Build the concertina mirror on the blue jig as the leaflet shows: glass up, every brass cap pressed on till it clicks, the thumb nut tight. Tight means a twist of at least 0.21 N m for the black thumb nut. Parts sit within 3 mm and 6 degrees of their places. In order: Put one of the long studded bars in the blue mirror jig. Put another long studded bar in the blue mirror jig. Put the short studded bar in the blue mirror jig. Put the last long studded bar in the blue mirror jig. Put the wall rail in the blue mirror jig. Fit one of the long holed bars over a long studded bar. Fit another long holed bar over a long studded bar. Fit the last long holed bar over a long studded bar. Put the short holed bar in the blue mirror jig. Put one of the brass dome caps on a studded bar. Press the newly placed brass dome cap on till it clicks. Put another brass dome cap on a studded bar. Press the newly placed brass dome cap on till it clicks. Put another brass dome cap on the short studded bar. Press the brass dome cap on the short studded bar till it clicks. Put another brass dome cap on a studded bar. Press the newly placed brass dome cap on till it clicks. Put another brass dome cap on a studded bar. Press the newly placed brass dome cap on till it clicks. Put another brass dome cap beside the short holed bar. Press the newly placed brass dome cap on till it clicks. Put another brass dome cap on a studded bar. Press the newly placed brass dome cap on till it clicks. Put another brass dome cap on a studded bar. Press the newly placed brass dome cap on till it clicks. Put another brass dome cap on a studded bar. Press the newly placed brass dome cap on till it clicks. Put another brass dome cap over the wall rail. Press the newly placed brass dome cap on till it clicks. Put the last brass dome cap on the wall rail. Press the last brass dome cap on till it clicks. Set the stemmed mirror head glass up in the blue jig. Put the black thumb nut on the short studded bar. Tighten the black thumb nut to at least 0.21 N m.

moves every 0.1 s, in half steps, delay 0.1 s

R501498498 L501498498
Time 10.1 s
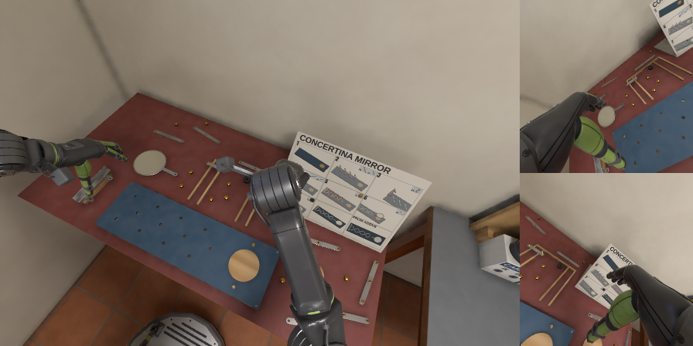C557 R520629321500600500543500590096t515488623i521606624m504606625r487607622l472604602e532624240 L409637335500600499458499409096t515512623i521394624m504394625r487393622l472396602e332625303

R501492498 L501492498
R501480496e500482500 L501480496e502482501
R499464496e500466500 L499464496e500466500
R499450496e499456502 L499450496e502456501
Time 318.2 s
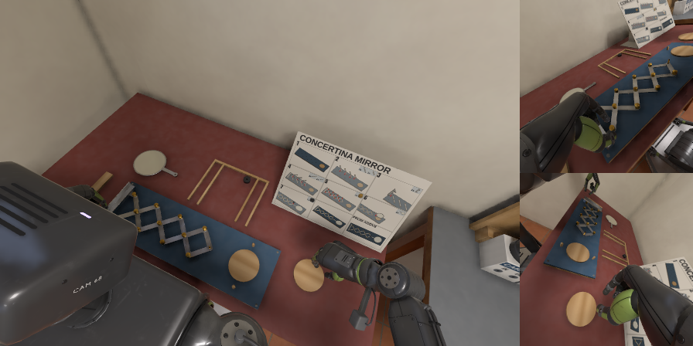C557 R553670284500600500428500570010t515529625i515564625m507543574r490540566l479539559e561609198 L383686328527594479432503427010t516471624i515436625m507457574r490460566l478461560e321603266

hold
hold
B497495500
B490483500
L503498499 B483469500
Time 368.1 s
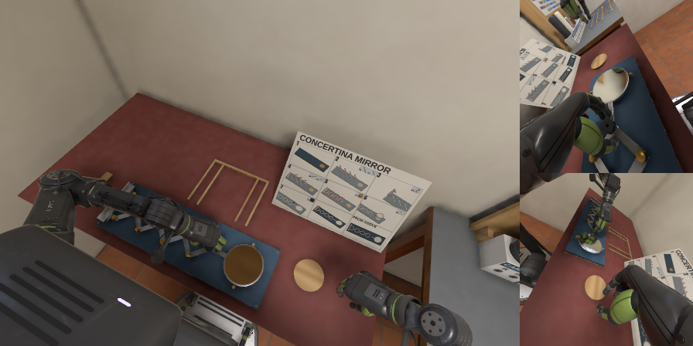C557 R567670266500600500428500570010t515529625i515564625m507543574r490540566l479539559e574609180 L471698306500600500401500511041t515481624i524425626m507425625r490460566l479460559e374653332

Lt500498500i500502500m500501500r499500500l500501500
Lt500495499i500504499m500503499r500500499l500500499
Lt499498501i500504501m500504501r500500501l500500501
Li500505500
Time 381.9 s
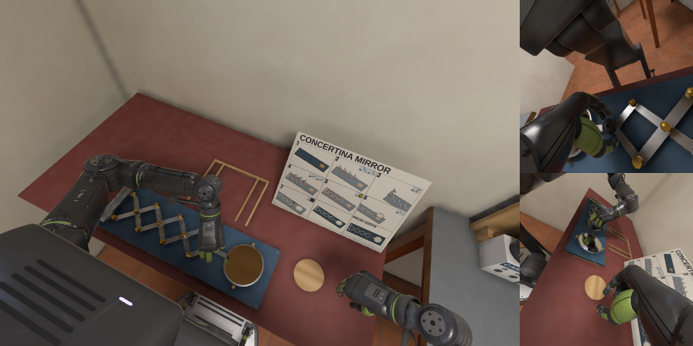C557 R567670266500600500429500570010t515529625i515564625m507543574r490540566l479539559e574609179 L471698307500600501488499599042t515482624i524425626m506425625r490460566l479461560e398649342

L496500499501406498500
L496498499501406498500
L496498499501406498500
L499498497500410500500
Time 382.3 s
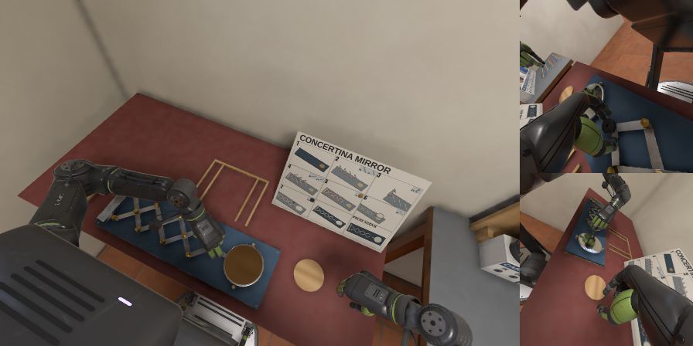C557 R567670266500600500429500570010t515529625i515564625m507543574r490540566l479539559e574609180 L471698307499600501427499568042t515482624i524425626m506425625r490460566l479461560e381649337

L499498497500428500500
L498498499501448498500
L498498499499466497500
L498498499499478497500
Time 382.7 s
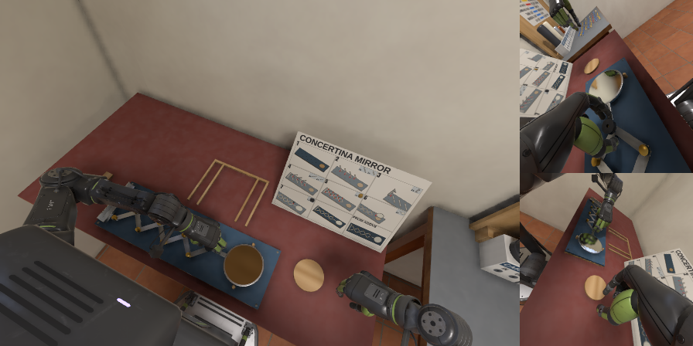C557 R567670266500600500429500570010t515529625i515564625m507543574r490540566l479539559e574609180 L471698307499600500402499520042t515482624i524425626m506425625r490460566l479461560e375652333

hold
hold
hold
L498500499t500497500i500502500m500502500
Lt500493499i500504499m500504499r500500499l500500499
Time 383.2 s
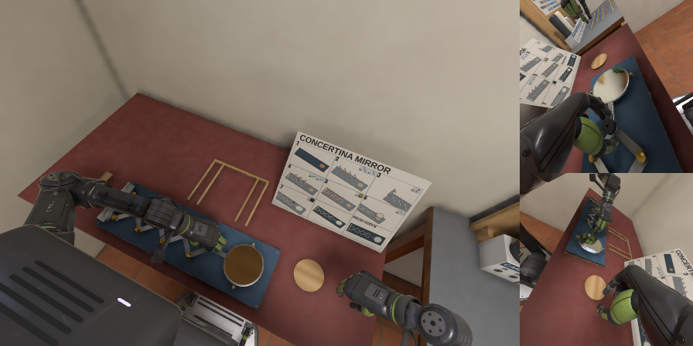C557 R567670266500600500428500570010t515529625i515564625m507543574r490540566l479539559e574609180 L471698306500600500401500511042t515482624i524425626m506425625r490460566l479461560e374654332

L496502499t500495500i500506500m500505500r500500501l500501500
Lt500496500i500505500m500505500l500500501
Lt500498500i500504500m500504500l500500501
Lt500497500i500505500m500505500
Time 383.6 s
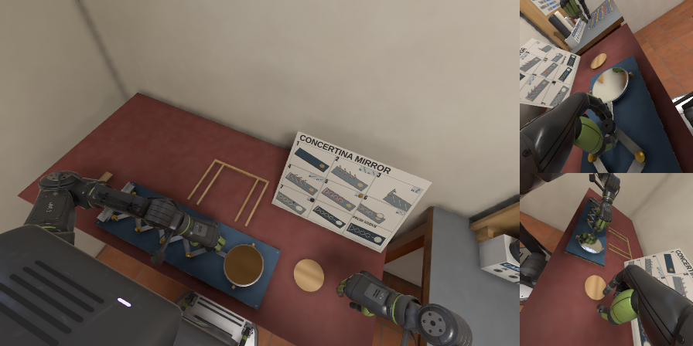C557 R567670266500600500428500570010t515529625i515564625m507543574r490540566l479539559e574609180 L471698306500600500401500511031t515476624i524431625m506430625r490460566l479461560e374654331

Lt500497500i500505500m500505500
Lt500497500i500505500m500505500
Lt500497500i500505500m500499500
Lt500499500i500501500m500501500
Lt500495499i500502499m500503499r500500498l500500498
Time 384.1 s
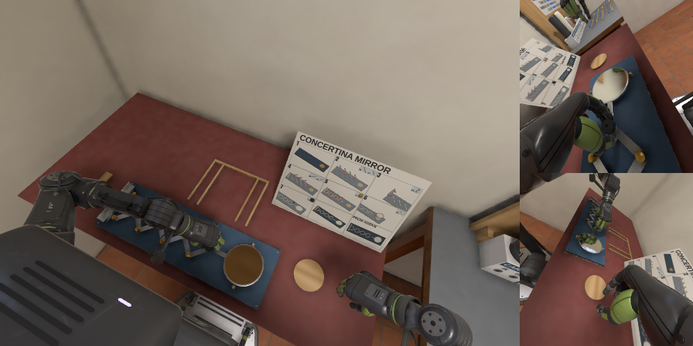C557 R567670266500600500429500570010t515529625i515564625m507543574r490540566l479539559e574609180 L471698306500600500401500511024t515474624i524436626m506433626r490460566l479461560e374654331

Lt500493498i499503498m500505498r500500497l501500497
L497498501500506500500
L497498501500520500500t500493498i499505499m500505498r500500497l501499497
L498498499500544500500t500493499r500500497
L498498499502572501500l500500498
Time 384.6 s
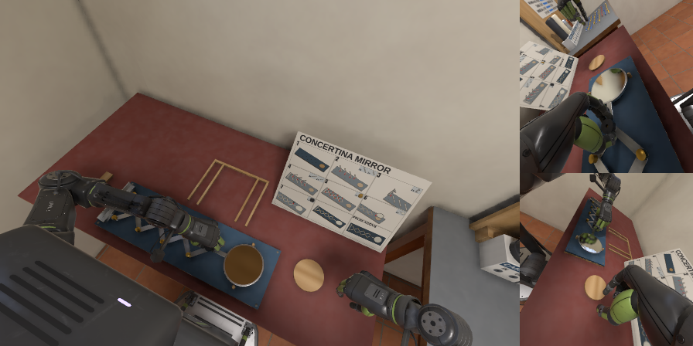C557 R567670266500600500429500570010t515529625i515564625m507543574r490540566l479539559e574609180 L471698306500600500402500517022t516472624i523436625m507435625r491460563l479461557e374653332

L497498501500588500500t500492499r499500497l500500498
L497498501500594500500t500490498i499505499m499505499l500500498
L498498499500596500500t500489497i499506498m499506498r500500497l500499498
L498498499500596500500r500499497l500499498
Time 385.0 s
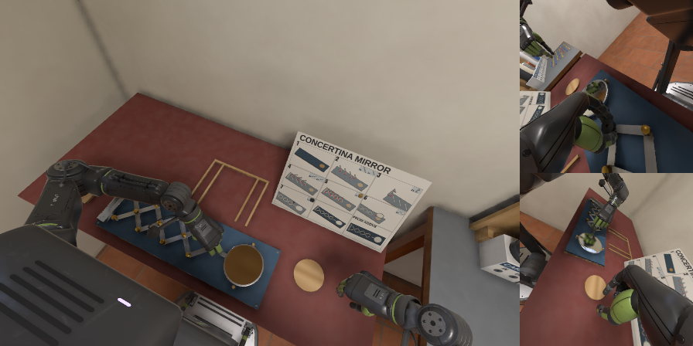C557 R567670266500600500429500570010t515529625i515564625m507543574r490540566l479539559e574609180 L470698306500600501428499570022t516472624i524436626m506435625r490460560l479460554e381648338

L498498499500596500500l500499498
L498498499500596500500t499489497l500499498
L498498499499596502500
L499498497501596503500r500499499l500499499
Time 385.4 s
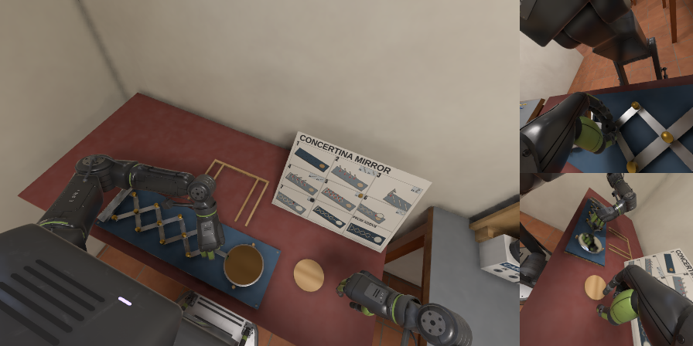C557 R567670266500600500428500570010t515529625i515564625m507543574r490540566l479539559e574609180 L470698307501600500491500600021t516472624i523437625m506435625r490459557l478459552e398648342

L499498497502596501500
L497498497502594501500
L497498497502594501500t498489497m500505499r500498499
L499498497502596501500
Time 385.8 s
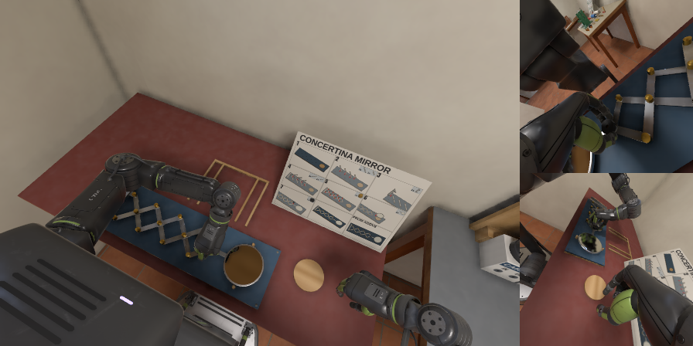C557 R567670266500600500428500570010t515529625i515564625m507543574r490540566l479539559e574609179 L470698307500600500557500582021t516473624i523437625m506436625r490458556l478458551e416647343

L499498497502596501500
L497498497502596501500
L497498497500596500500
L499498497500596500500
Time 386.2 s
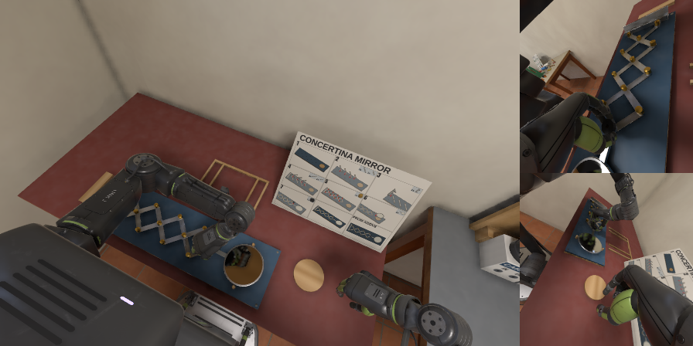C557 R567670266500600500429500570010t515529625i515564625m507543574r490540566l479539559e574609179 L471698307500600500597500526021t516473624i523437625m506436626r490457556l478458551e430645342

L497498497502592501500
L497498497503580499500
L497498497503562499500t498492498i500504499m500503498
L497498497500534500500t499498500i500501500m500501500
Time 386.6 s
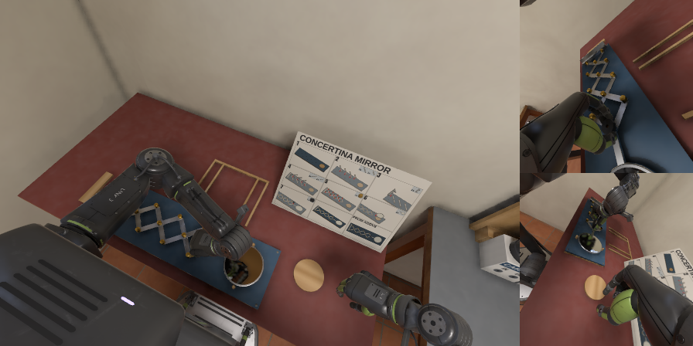C557 R567670266500600500429500570010t515529625i515564625m507543574r490540566l479539559e574609179 L471698307500600500592500462021t516473624i523437625m506436626r490457556l478458551e438638341

L497498497500512500500t500501500i500499500m500499500
L498498499t500504500i500497500m500497500
Lt499505500i500494500m500493500
Lt499510500i500489500m500489500r500501502l500501501
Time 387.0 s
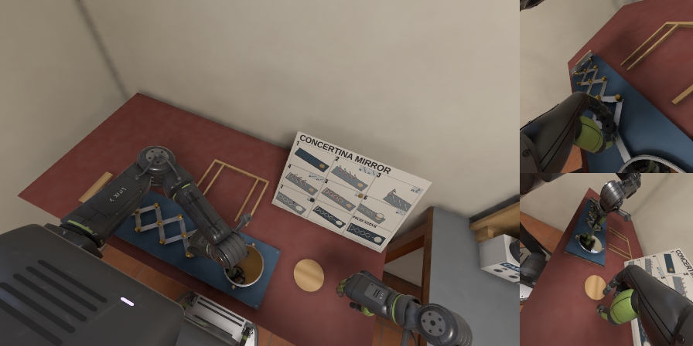C557 R567670266500600500428500570010t515529625i515564625m507543574r490540566l479539559e574609179 L471698307500600499586500448025t517475624i524435625m506434626r490457556l478458551e439636341

Lt499506500i500491500m500492500r500502506l501502505
Li500495500r500502504l500502504
Lr500502507l501502506
hold
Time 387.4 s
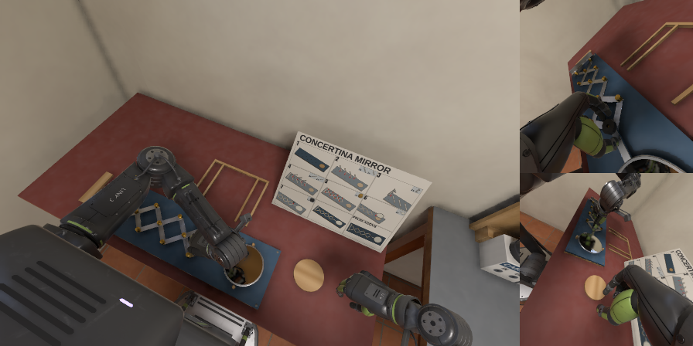C557 R567670266500600500428500570010t515529625i515564625m507543574r490540566l479539559e574609180 L471698307500600500586500448042t516482624i524425625m506424626r490459560l478460554e439636341

L496498499500498500500r500501505l501501504
L496498499500484500500
L498500499500466500500
L498500499501440498500
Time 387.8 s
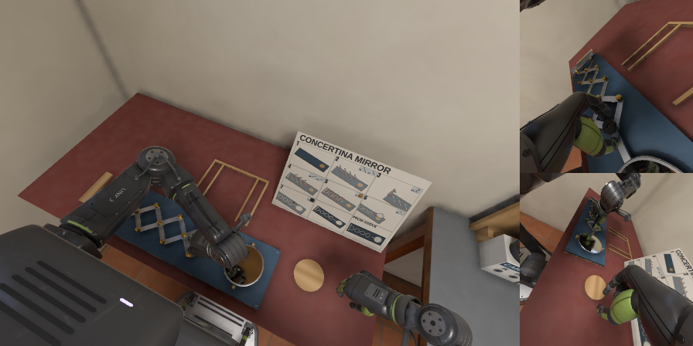C557 R567670266500600500428500570010t515529625i515564625m507543574r490540566l479539559e575609180 L471698307500600500588500452043t516482624i524425625m506424626r490460565l479461559e439637341

L498498499501416498500
L497498501500406500500
L498498499500406500500
L496498499500408500500
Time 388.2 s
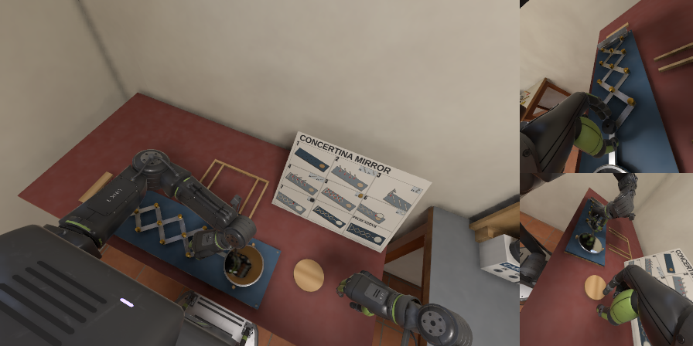C557 R567670266500600500429500570010t515529625i515564625m507543574r490540566l479539559e574609180 L471698307500600500600500506043t515482624i524425625m506424626r490460566l479461559e433641342

L496498499498406499500
L498498499499406497500
L498500499501406498500
L496500499500406500500
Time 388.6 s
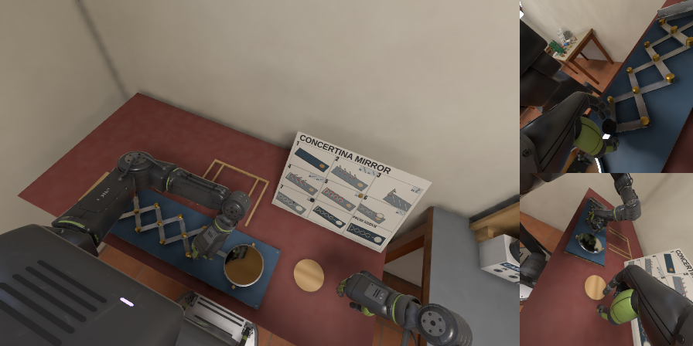C557 R567670266500600500429500570010t515529625i515564625m507543574r490540566l479539559e574609180 L471698307500600500572500569043t515482624i524425625m506424626r490460566l479461559e421646343

L496498499500406500500
L496498499501408498500
L497498501501406498500
L497498501499406497500
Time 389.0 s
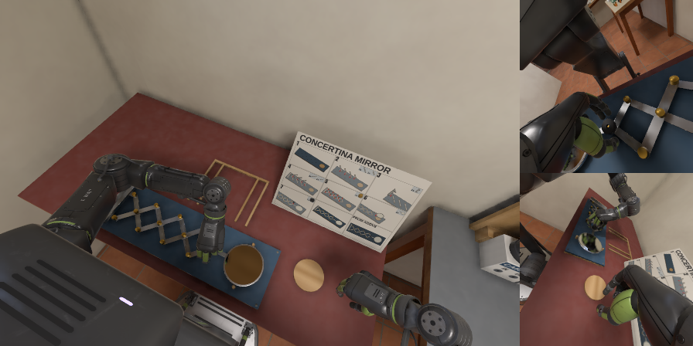C557 R567670266500600500429500570010t515529625i515564625m507543574r490540566l479539559e574609179 L471698307499600501511499599043t515482624i524425625m506424626r490460566l479461559e404649343

L496498499501406498500
L496500499500406500500
L498498499500406500500
L498498499500406500500
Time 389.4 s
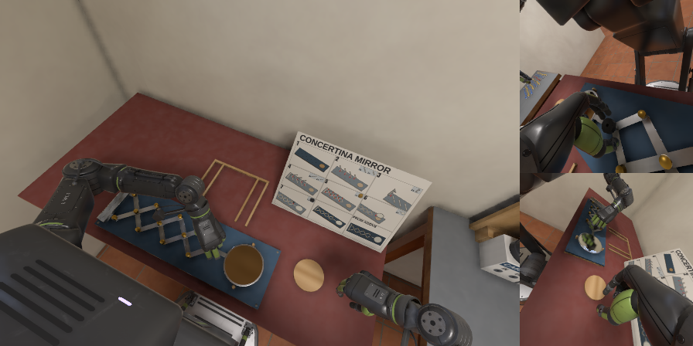C557 R567670266500600500429500570010t515529625i515564625m507543574r490540566l479539559e574609179 L470698307499600500444499583043t515482624i524425625m506424626r490460566l479461559e386650339

L497500497501408498500
L497498497499422497500
L499498497499440497500
L498498499500460500500
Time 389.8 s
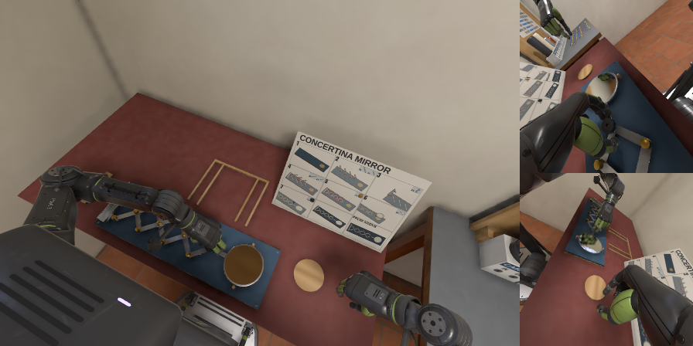C557 R567670266500600500429500570010t515529625i515564625m507543574r490540566l479539559e574609180 L470698307499600500405499531043t515482624i524425625m506424626r490460566l479461559e375651333

L498500499500476500500
L498500499500488500500
hold
hold
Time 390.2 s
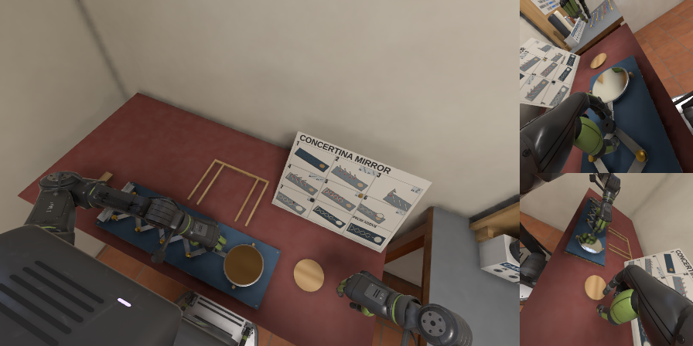C557 R567670266500600500428500570010t515529625i515564625m507543574r490540566l479539559e574609180 L471698307499600499401500511043t515482624i524425625m506424626r490460566l479461559e374654331

Lt500498500i500502500m500503500
Lt500496500m500502499
L500498500t499499500i500501500m500502500
Lt500497500i500502500m500502500
L498498499t500499500i500501500m500501500
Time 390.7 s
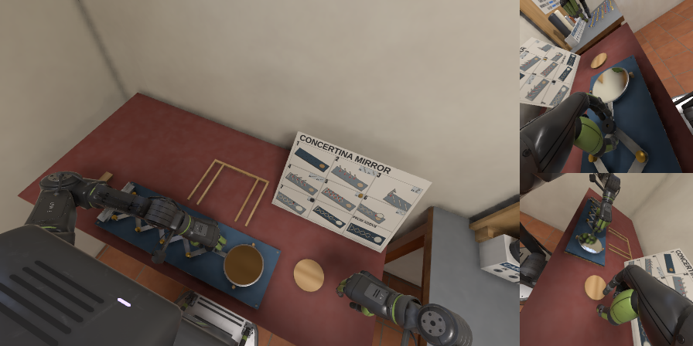C557 R567670266500600500428500570010t515529625i515564625m507543574r490540566l479539559e574609180 L471698306499600500401500511038t515480624i524427625m506427625r490460566l479461559e374654331

Lt500496500i500505500m500505500
Lt500496500i500505500m500505500
Lt500495500i500505500m500505500
Lt500496500i500505500m500505500
Lt500496500i500505500m500505500
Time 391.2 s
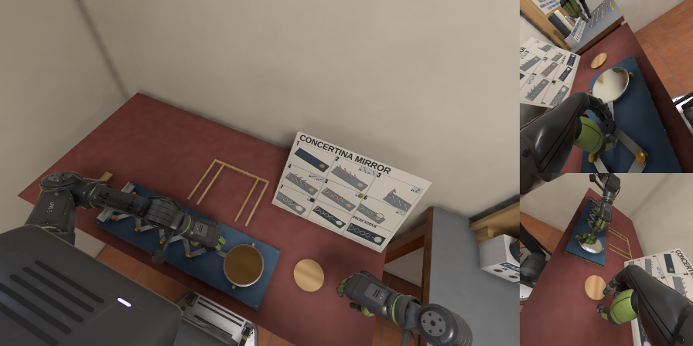C557 R567670266500600500429500570010t515529625i515564625m507543574r490540566l479539559e574609180 L471698306499600500401499511028t515476624i524432625m506432625r490460566l479461559e374654331

Lt500496500i500505500m500505500
Lt500498499i500501499m500501499
Lt500494499i499503499m500502499r500500499l500499499
Lt501489497i499504498m500504498r500500497l500500498
Lt501488497i499506499m500505498l501500497
L498498499500510500500t501488497i499507499m500506498r500500497l501500497
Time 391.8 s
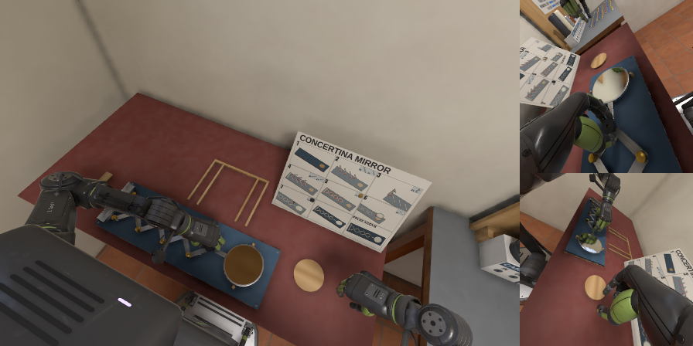C557 R567670266500600500429500570010t515529625i515564625m507543574r490540566l479539559e574609180 L471698306499600500401499511023t515473624i524435625m506435625r490460565l479461558e374654331

L498498499500524500500r500500497
L498498499500550500500i499507498l500500498
L498498499500576500500r500500497l500500498
L498498499500590500500
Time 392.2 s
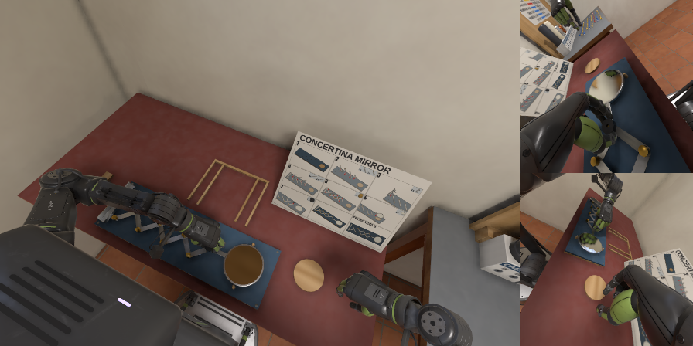C557 R567670266500600500429500570010t515529625i515564625m507543574r490540566l479539559e574609180 L471698307499600500404499530022t516472624i524435626m506436625r491460561l479461555e375652333

L498498499500594500500r499500497l500499498
L498498499500596500500
L498498499498596499500
L498498499498596499500t499489497r500499499l500499498
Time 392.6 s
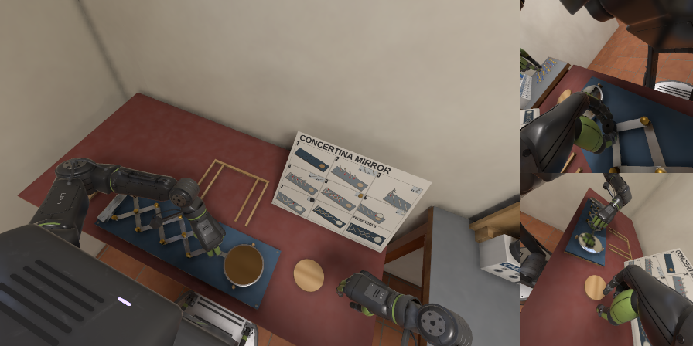C557 R567670266500600500429500570010t515529625i515564625m507543574r490540566l479539559e574609180 L471698307499600501444499583022t516473624i524435625m506436625r490460558l479460553e386649340

L498498499500596500500
L498498499502596501500
L498498499502596501500r500499499l500499499
L496498499499594502500
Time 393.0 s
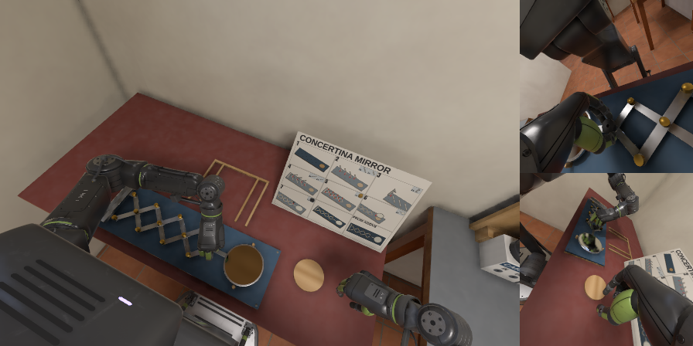C557 R567670266500600500428500570010t515529625i515564625m507543574r490540566l479539559e574609180 L471698307500600500512500599022t516473624i524435625m506436625r490459557l478459551e405649343

L496498499500594500500
L498498499500596500500r500498499
L499498497502596501500
L499498497502596501500
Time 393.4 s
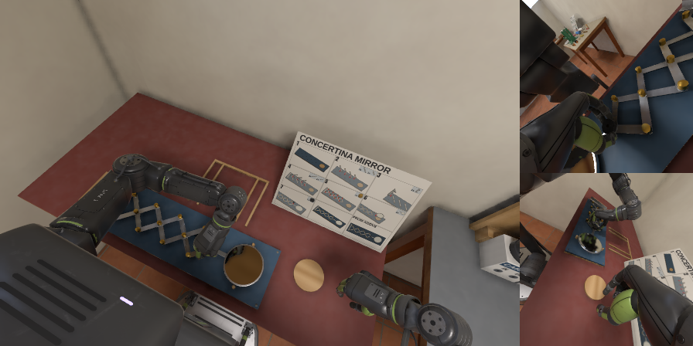C557 R567670266500600500428500570010t515529625i515564625m507543574r490540566l479539559e574609180 L471698307500600499573501568022t516473624i524435625m506436625r490458556l478458551e421648343

L498498499503596499500
L498498499501594498500
L499498497500594500500
L499498497502590501500
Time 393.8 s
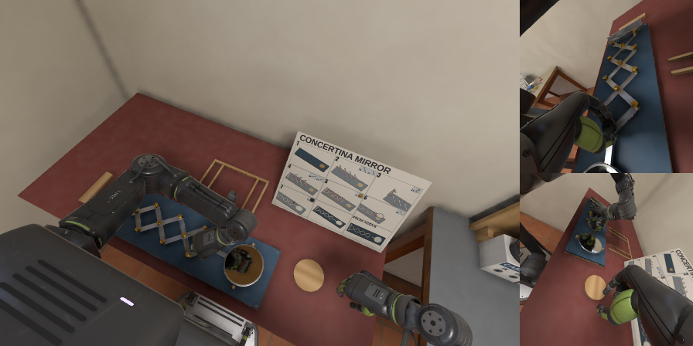C557 R567670266500600500429500570010t515529625i515564625m507543574r490540566l479539559e574609179 L471698307500600499600500505022t516473624i524435625m506436625r490457556l478458551e433644341

L498498499503578499500
L496498499501558498500t499493499i499504499m500503499
L496498499500528500500t500499500i500501500m500501500
L498498499500508500500t500502500i500498500m500498500
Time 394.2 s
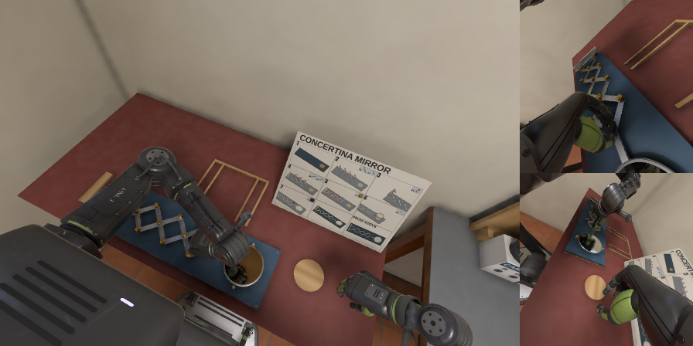C557 R567670266500600500429500570010t515529625i515564625m507543574r490540566l479539559e574609180 L471698307499600500587501451022t516473624i524435625m506436625r490457556l478458551e439636341

Lt500504500i500496500m500496500
Lt500507500i500491500m500491500r500501501l500501501
Lt499508500i500491500m500489500r500501502
Lt499505500i500494500m500493500r500502506l500501504
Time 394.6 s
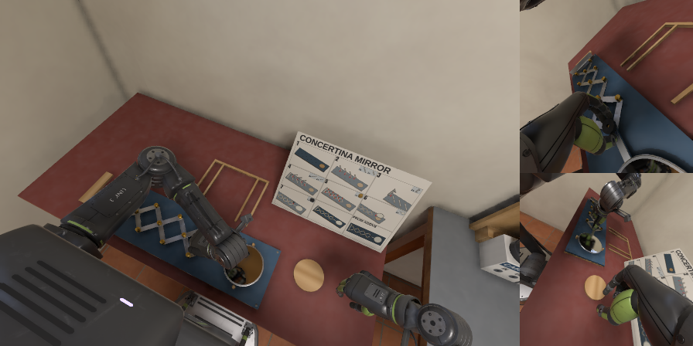C557 R567670266500600500428500570010t515529625i515564625m507543574r490540566l479539559e574609180 L471698307499600500585501448030t516477624i524431626m506432625r490457556l478459551e440636341

Lr500501504l501501504
Ll501501506
Lr500502503
L496498499500494500500r500502504l500501504
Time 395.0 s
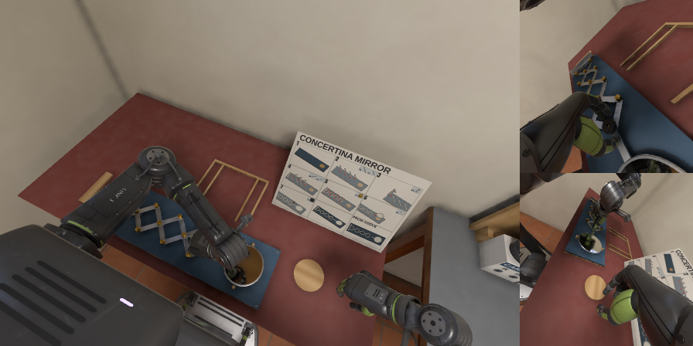C557 R567670266500600500429500570010t515529625i515564625m507543574r490540566l479539559e574609180 L471698307499600500585501448042t515482624i524425626m506424626r490459561l478460555e440636341

L496498499500482500500l500500502
L498498499500462500500
L498498499500434500500r500499501
L498498499501414498500r500499501
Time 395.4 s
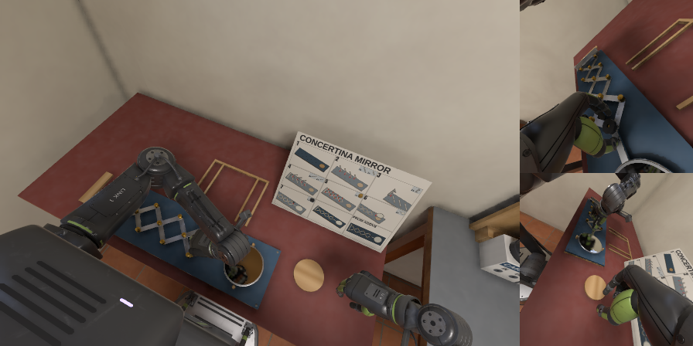C557 R567670266500600500428500570010t515529625i515564625m507543574r490540566l479539559e574609180 L471698307499600499592501461042t515482624i524425626m506424626r490461565l478461559e439637341

L496500499501406498500
L496498499500406500500
L498498499500406500500r500500501
L498498499500406500500
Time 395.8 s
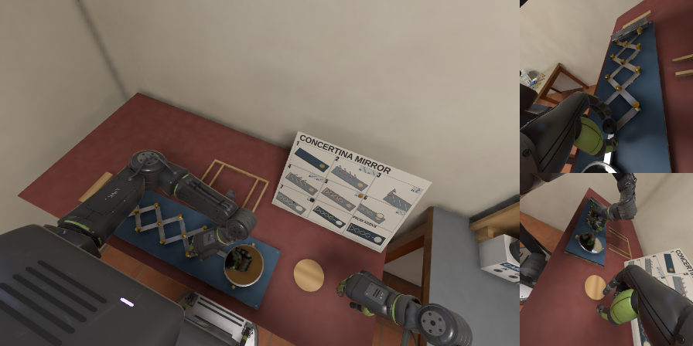C557 R567670266500600500428500570010t515529625i515564625m507543574r490540566l479539559e574609180 L471698306499600500596501526042t515482624i524425626m506424626r490460565l478461559e431642342

L498498499501406498500
L497500501501406498500
L496500501500406500500
L496498499500406500500
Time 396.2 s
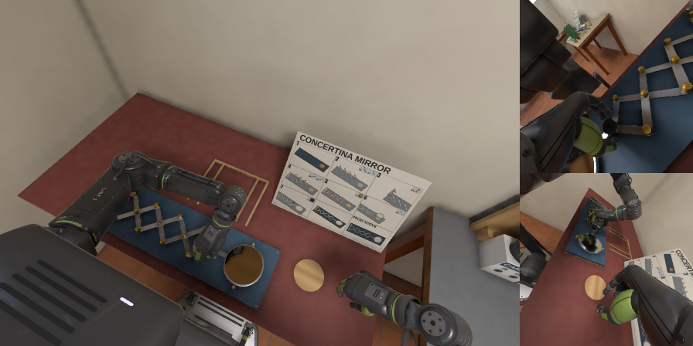C557 R567670266500600500428500570010t515529625i515564625m507543574r490540566l479539559e574609180 L471698307500600500556500583042t515482624i524425626m506424626r490460566l478461559e417646344

L497498497501406498500
L498498499501406498500
L498498499500408500500
L496498499500408500500
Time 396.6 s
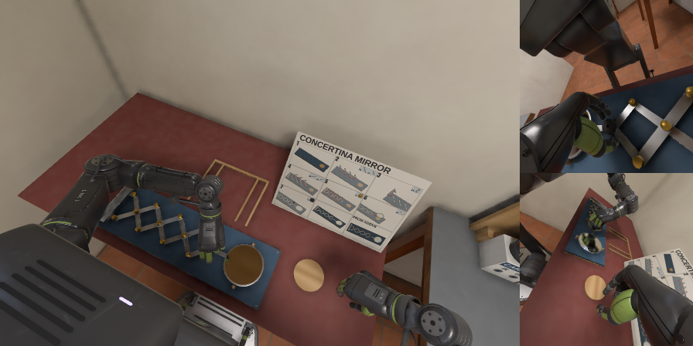C557 R567670266500600500429500570010t515529625i515564625m507543574r490540566l479539559e574609179 L471698307499600500489500599042t515482624i524425626m506424626r490460566l478461559e399649342

L496498499503406499500
L496500499503406499500
L498500499501406498500
L498498499500408500500
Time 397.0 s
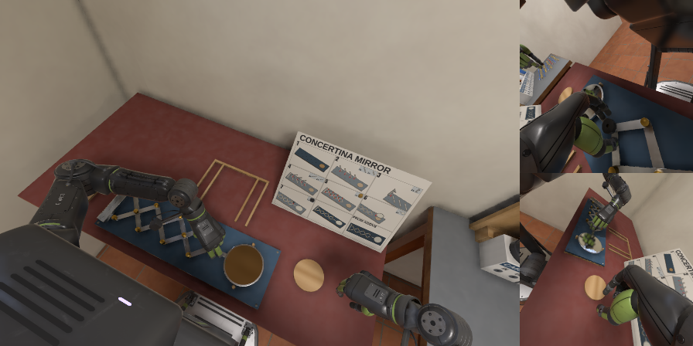C557 R567670266500600500429500570010t515529625i515564625m507543574r490540566l479539559e574609180 L471698307499600501428498569042t515482624i524425626m506424626r490460566l478461559e382649338

L499496497500424500500
L499498497501446498500
L498500499501464498500
L497500501501478498500
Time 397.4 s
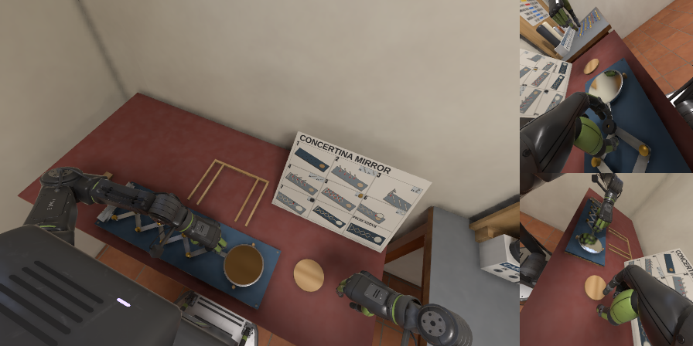C557 R567670266500600500429500570010t515529625i515564625m507543574r490540566l479539559e574609180 L471698306499600500402499521042t515482624i524425626m506424625r490460566l478461559e375652333

L498498499501490498500
L498498499500496500500
hold
hold
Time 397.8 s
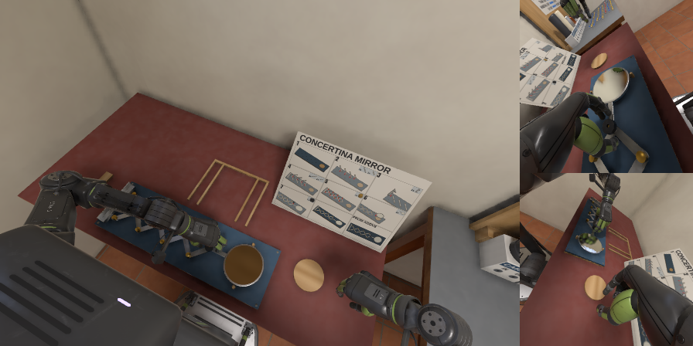C557 R567670266500600500428500570010t515529625i515564625m507543574r490540566l479539559e574609180 L471698306500600500401500510042t515482624i524425626m506424625r490460566l478461559e374654332

Lt500497500i500503500m500503500
L496500499t500495499m500502499r500500499
L496502499t500496500i500504500m500504500r499500500
Lt500496500i500506500m500505500
Lt500497501i500506500
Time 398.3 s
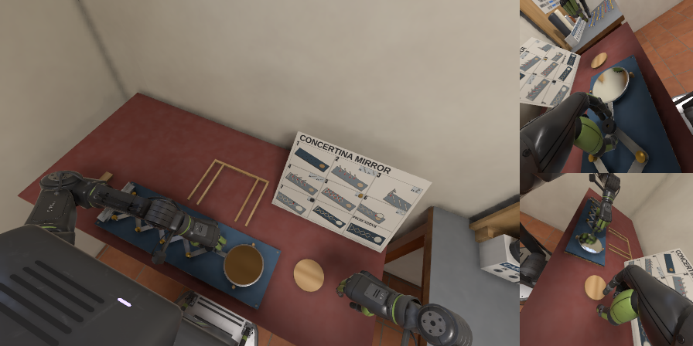C557 R567670266500600500428500570010t515529625i515564625m507543574r490540566l479539559e574609180 L471698306499600500401499510036t515478624i524428626m506427625r490460566l478461559e374654332

Lt500496500i500506500m500505500
Lt500496500i500506500m500505500
Lt500495500i500506500m500505500
Lt500495500i500506500m500505500
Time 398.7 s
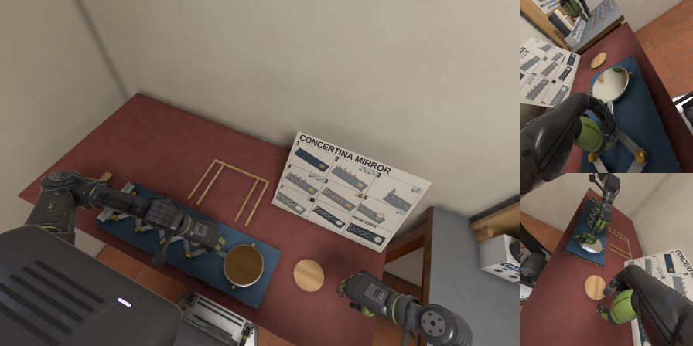C557 R567670266500600500429500570010t515529625i515564625m507543574r490540566l479539559e574609180 L471699306499600500401499510025t515474625i524434626m506433625r490460566l478461559e374654332

Lt500497499i499502499m500501499
Lt500493497i499504498m500503498r500499498l501500499
Lt501488497i499505498m500504498r501500497l501500497
L498498499500502500500t501488497i499506498m500505498
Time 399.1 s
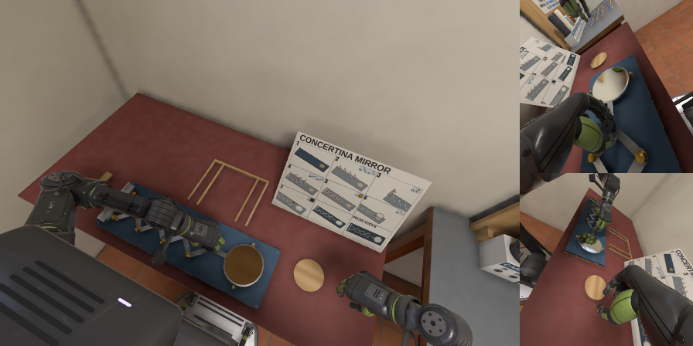C557 R567670266500600500429500570010t515529625i515564625m507543574r490540566l479539559e574609180 L471699306499600500401499510022t515473624i524436625m506435625r490460565l479460559e374654332

L498498499500514500500r500500497
L498498499500530500500i499507498r500500497l500500498
L498498499500556500500l500500498
L498498499500580500500r500500497l500499498
